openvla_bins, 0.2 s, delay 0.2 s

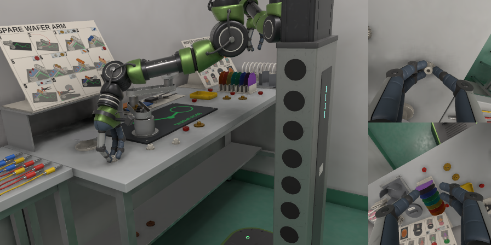R 340 -362 1653, 6 95 30, -83 22 -52, 39, tips 0 -29 145, 12 28 146, -12 28 147. L -215 98 1025, 6 95 30, -42 29 -86, 10, tips 0 14 146, 12 -14 147, -12 -13 147. Base. Camera 403, -6 -95 -30

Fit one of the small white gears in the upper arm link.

128 128 128 128 128 128 80 128 128 128 128 128 128 128 128 128 130 103 138 130 141 131 0 128 128 128 128 129 127 128 129 127 128 128 128
